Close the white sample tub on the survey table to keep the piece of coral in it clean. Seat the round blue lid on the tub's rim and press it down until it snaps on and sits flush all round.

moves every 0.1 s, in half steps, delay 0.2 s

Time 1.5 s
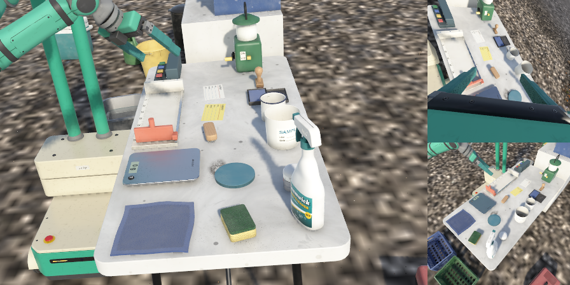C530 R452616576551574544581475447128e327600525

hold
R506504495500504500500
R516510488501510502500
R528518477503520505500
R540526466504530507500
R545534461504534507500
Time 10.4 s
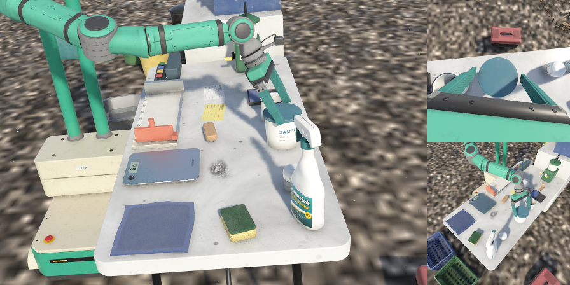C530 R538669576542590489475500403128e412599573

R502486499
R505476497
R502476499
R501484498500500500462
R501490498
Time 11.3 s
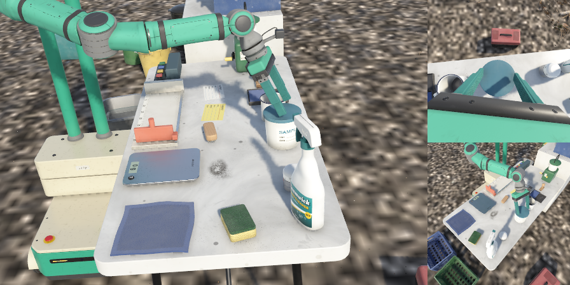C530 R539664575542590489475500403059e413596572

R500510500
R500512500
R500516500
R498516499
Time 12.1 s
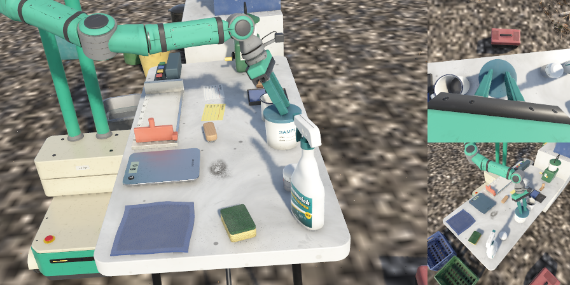C530 R539667575543590489475500403035e413598572

R494544500
R494546500
hold
hold
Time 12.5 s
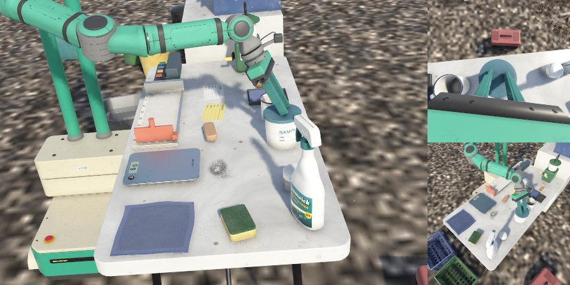C530 R539667575544589489475500403035e412599572

R496520499e505512512
R498496499501500504540
R496470499501500504540
R491444502499500502540
R479424506500500500540
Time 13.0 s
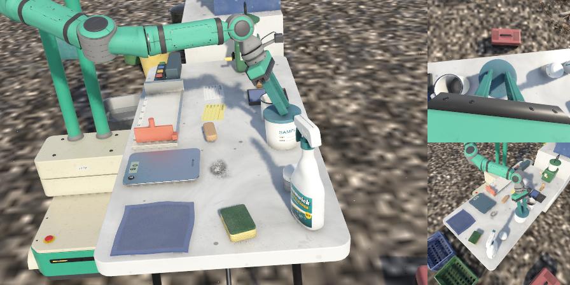C530 R539666575542590489475500403061e412598572

R466416508500500500540
R459422511502500501513
R459438511
R466456508
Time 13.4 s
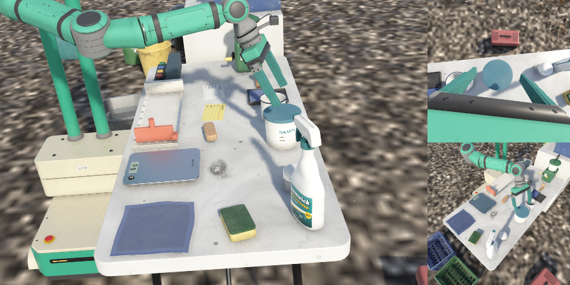C530 R534650577542590489475500403128e408592564

R475472507
R486486504
hold
hold
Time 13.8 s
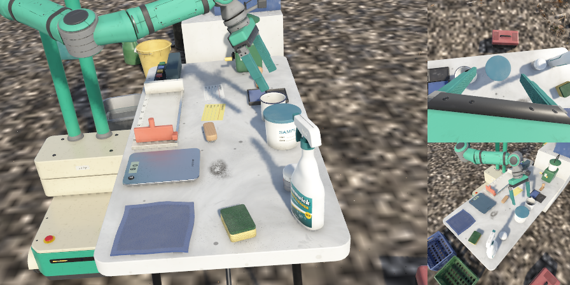C530 R527642578542590489475500403128e405590559

hold
hold
hold
hold
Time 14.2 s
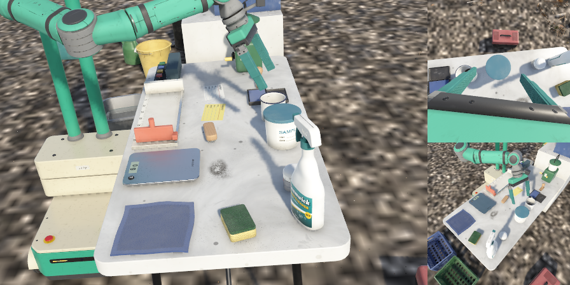C530 R527642578542590490475500403128e405590559

hold
hold
hold
hold
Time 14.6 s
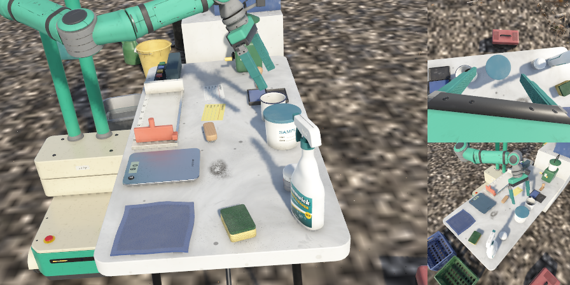C530 R527642578542590490475500403128e405590559

done
